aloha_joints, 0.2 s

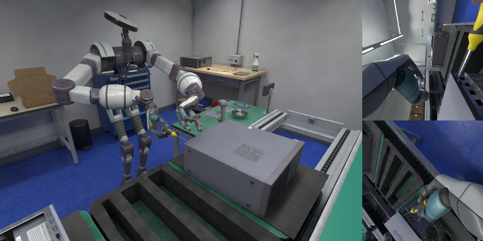R joints 90 51 -85 109 22 -69 -124, 842 -246 1014, 99 8 -6, -3 -35 -94, 14, tips 22 40 153, 34 73 154, 8 75 154. L joints 98 -4 -72 35 -55 20 65, 1054 -261 1108, 83 -28 -48, 13 94 -32, 24, tips 21 -27 153, 22 -89 155, 9 -54 93. Torso joints 495. Base. Camera 1582 -840 1496, -66 63 -41, 69 72 -1
[1.718, -0.063, -1.263, 0.604, -0.960, 0.346, 1.134, 0.20, 0.021, -0.027, 0.153, 0.022, -0.089, 0.155, 0.009, -0.054, 0.093, 1.574, 0.887, -1.482, 1.900, 0.391, -1.211, -2.166, 0.12, 0.022, 0.040, 0.153, 0.034, 0.073, 0.154, 0.008, 0.075, 0.154, 0.495, 0.000, 0.000, 0.000]

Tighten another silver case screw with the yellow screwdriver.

[1.718, -0.062, -1.263, 0.605, -0.960, 0.345, 1.134, 0.20, 0.021, -0.028, 0.153, 0.022, -0.089, 0.155, 0.009, -0.054, 0.093, 1.574, 0.887, -1.481, 1.900, 0.391, -1.211, -2.166, 0.00, 0.024, 0.059, 0.147, 0.032, 0.062, 0.150, 0.008, 0.068, 0.152, 0.495, 0.000, 0.000, 0.000]
